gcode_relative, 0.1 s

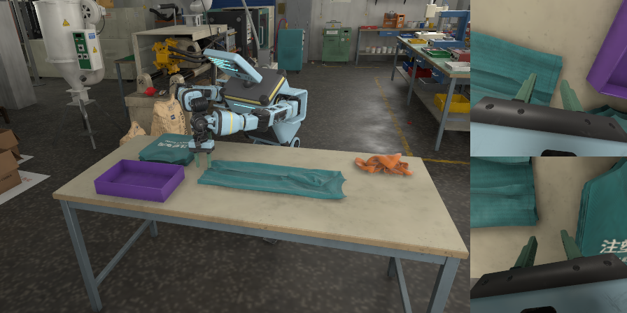R 539 11 112, -3 6 -100, 57 -82 -6, 47. L 693 152 86, 2 6 -100, 41 -91 -5, 47. Base. Camera 1661 1188 788, -68 -59 -43, -64 77 -3

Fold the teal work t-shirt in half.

T1 G91 G1 X-2.1 Y11.7 Z-13.2 A0.2 B0.5 C-2.3 S46.7
T2 G91 G1 X1.9 Y-1.1 Z-7.7 A0.2 B0.1 C-0.1 S46.8
